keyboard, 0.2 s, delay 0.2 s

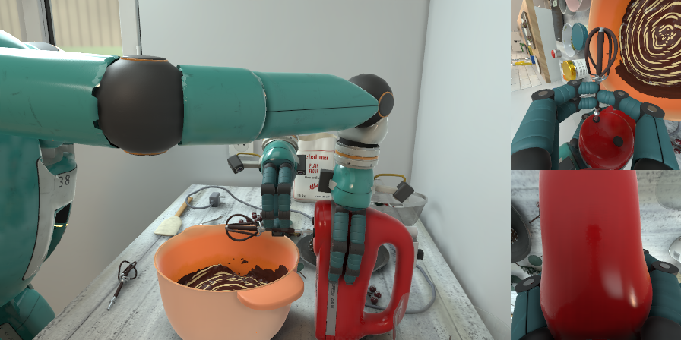R 127 288 550, -9 100 0, -13 -1 -99, 70, tips 0 -43 146, 12 43 147, -12 46 147. L 31 238 536, -7 64 -77, 9 77 63, 0, tips 0 10 130, 12 -5 131, -12 -5 131. Base. Camera 1195, 0 27 96, 100 0 0

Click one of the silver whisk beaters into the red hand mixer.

R> a2 x15 L> d7 s1
